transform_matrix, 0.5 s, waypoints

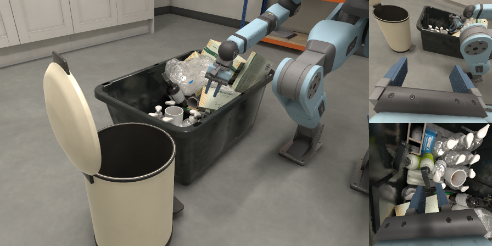R 248 -484 305, 27 -15 -95, 42 -87 26, 26. L 424 71 505, 4 -91 -40, -100 -6 3, 94. Camera 1148 73 805, -68 -51 -53, -63 78 5
right matrix: 0.868 0.418 0.269 0.248 0.467 -0.871 -0.152 -0.484 0.171 0.257 -0.951 0.305; gripper: 0.026
left matrix: 0.050 -0.998 0.045 0.424 -0.401 -0.061 -0.914 0.071 0.915 0.028 -0.403 0.505; gripper: 0.094

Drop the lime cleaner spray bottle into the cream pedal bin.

right matrix: 0.860 0.408 0.306 0.253 0.464 -0.875 -0.139 -0.482 0.211 0.262 -0.942 0.238; gripper: 0.036
